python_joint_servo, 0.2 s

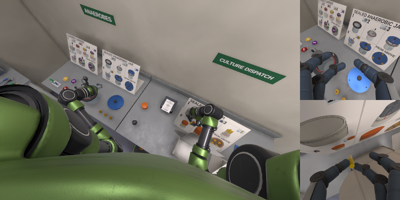R joints 12 -15 122 28 -96 122, 361 -247 1007, -16 -10 -98, -59 -79 18, 23, tips 0 -9 143, 12 49 146, -12 14 146. L joints 53 -7 124 57 -97 51, 455 472 1148, 72 30 -62, 31 -95 -10, 33, tips 0 17 145, 12 -49 146, -12 -16 147. Torso joints 803. Base. Camera 94 12 1789, 44 8 -89, 18 -98 0
right.servo_j([0.214, -0.256, 2.130, 0.497, -1.675, 2.130])
right.gripper.move(0.023)
right.move_thumb(0.000, -0.009, 0.143)
right.move_index(0.012, 0.049, 0.146)
right.move_middle(-0.012, 0.014, 0.146)
left.servo_j([0.924, -0.114, 2.170, 0.988, -1.691, 0.897])
left.gripper.move(0.033)
left.move_thumb(0.000, 0.017, 0.145)
left.move_index(0.012, -0.049, 0.146)
left.move_middle(-0.012, -0.016, 0.147)
torso.move(0.803)
base.move(0.000, 0.000, 0.000)

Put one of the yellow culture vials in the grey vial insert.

right.servo_j([0.026, -0.261, 2.080, 0.589, -1.590, 2.189])
right.gripper.move(0.009)
right.move_thumb(0.000, -0.004, 0.141)
right.move_index(0.012, 0.050, 0.147)
right.move_middle(-0.012, 0.007, 0.143)
left.move_index(0.012, -0.050, 0.147)
left.move_middle(-0.012, -0.016, 0.146)
